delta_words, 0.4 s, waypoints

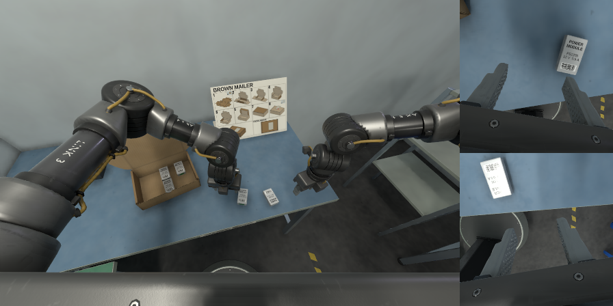R 269 587 290, 0 100 5, 92 -2 38, 51. L -16 627 311, 2 98 17, 99 0 -14, 70. Base. Head 0 52. Camera 753, 0 79 62, 100 0 0

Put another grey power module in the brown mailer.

R right 51 up 1 near 26 tipnear 1 L right 67 down 17 away 2 tipaway 3 cw 1 B500500500
